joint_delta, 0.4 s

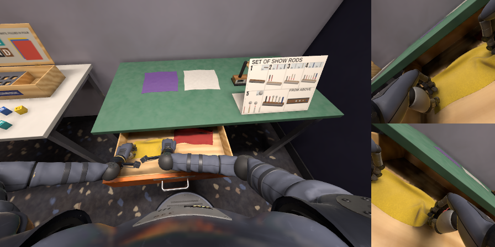R joints 32 6 -85 90 -12 -79 88, 432 92 694, 15 5 -99, 99 2 15, 0, tips 15 41 123, 22 54 126, 4 52 125, -13 47 121, -27 50 110. L joints 55 61 -119 110 -27 -54 124, 429 284 685, 25 -3 -97, -97 -3 -25, 12, tips 15 -33 124, 21 -60 125, 4 -61 125, -12 -61 122, -27 -63 109. Torso joints 680. Base. Head -3 54. Camera 122 -4 1381, 58 -3 -81, -5 -100 0

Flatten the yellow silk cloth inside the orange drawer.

R500500500499500501500500t501514494i499491496m500498498r500503501l499502500 L498499502494494502507501t499501501i500500500m500501500r500500500l500500500 B500500500
